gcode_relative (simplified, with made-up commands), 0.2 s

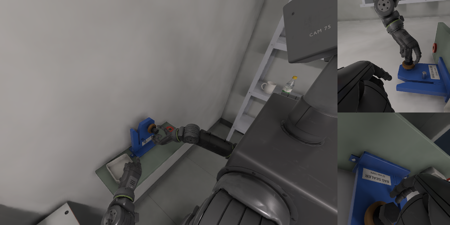R 500 -82 137, 100 -1 0, 0 54 -84, 50, tips 12 8 104, 20 71 105, 5 71 106, -9 34 54, -18 33 49. L 426 143 146, 82 -29 -50, 0 87 -50, 60, tips 13 11 103, 13 -89 104, 5 -36 63, -9 -34 55, -18 -32 50. Base. Camera 115 325 715, 48 -62 -62, -75 -66 7

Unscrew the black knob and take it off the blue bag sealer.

T1 G91 G1 X-0.8 Y1.0 Z1.1 A23.1 B-0.5 C0.5 S50.6
T1 M100 (ring) 0.0 -0.2 1.3
T1 M100 (little) -0.3 -0.6 1.3
T2 G91 G1 X0.0 Y0.0 Z0.0 A0.0 B0.0 C0.0 S60.6
